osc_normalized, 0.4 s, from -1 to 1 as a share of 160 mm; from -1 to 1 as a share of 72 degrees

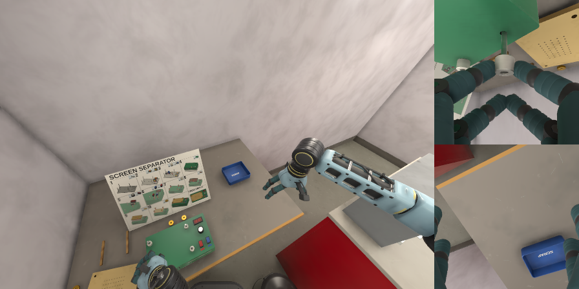R 418 -258 267, 0 0 -100, 0 100 0, 112, tips 19 -66 131, 19 66 131, -19 66 131, -19 -66 131. L 212 252 125, 27 63 -73, -92 40 0, 12, tips 19 12 130, 19 -16 131, -19 -6 130, -19 6 130. Base. Head 0 43. Camera 135 -1 785, 73 0 -68, 0 -100 0

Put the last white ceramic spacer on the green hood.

[0.000, 0.000, 0.000, 0.000, 0.000, 0.000, -1.00, 0.000, 0.000, 0.000, 0.000, 0.000, 0.000, 0.000, 0.000, 0.000, 0.000, 0.000, 0.000, 0.000, 0.004, -0.061, 0.000, 0.000, 0.000, 1.00, 0.000, 0.000, 0.000, 0.000, 0.000, 0.000, 0.000, 0.000, 0.000, 0.000, 0.000, 0.000, 0.000, 0.000, 0.000, 0.000, 0.000]
